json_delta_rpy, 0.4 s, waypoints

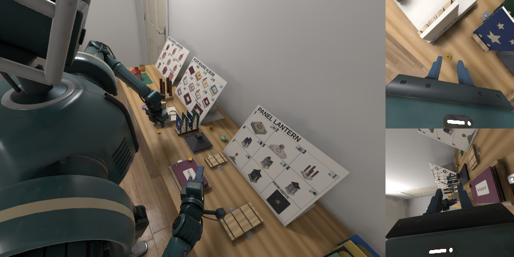R 360 -7 170, 56 81 -19, 3 -25 -97, 36. L 299 416 80, 14 27 -95, 62 -77 -13, 36. Base. Camera 164 -336 714, 31 69 -66, 93 -35 7

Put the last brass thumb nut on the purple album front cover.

{"right": {"position": {"x": -0.1, "y": 0.1, "z": -0.3}}, "left": {"position": {"x": -6.7, "y": 16.6, "z": -15.9}, "rotation": {"roll": -3.1, "pitch": -6.2, "yaw": 20.2}}, "base": {"forward": -0.2, "left": 0.1, "turn_left": 0.0}}
